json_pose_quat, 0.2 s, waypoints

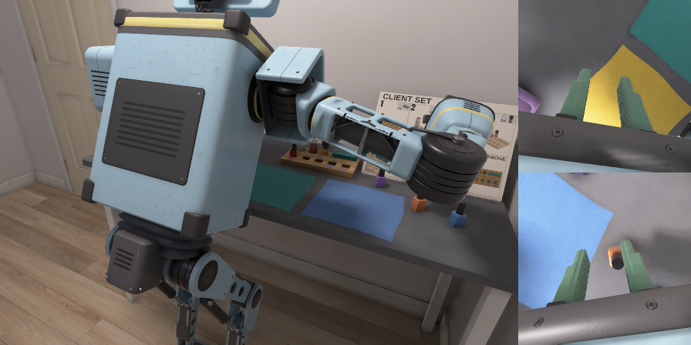R 310 -551 908, 23 19 -95, 63 -78 0, 36. L 366 124 995, 17 -36 -92, -91 -41 0, 31. Base. Camera -608 -497 1314, 80 39 -45, 44 -90 1
{"right": {"position": [0.310, -0.551, 0.908], "rotation": [0.053, -0.931, -0.331, -0.144], "gripper": 0.036}, "left": {"position": [0.366, 0.124, 0.995], "rotation": [0.107, 0.823, -0.532, 0.170], "gripper": 0.031}, "base": [0.000, 0.000, 0.000]}

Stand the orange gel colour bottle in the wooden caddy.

{"right": {"position": [0.289, -0.576, 0.897], "rotation": [0.053, -0.930, -0.336, -0.139]}}
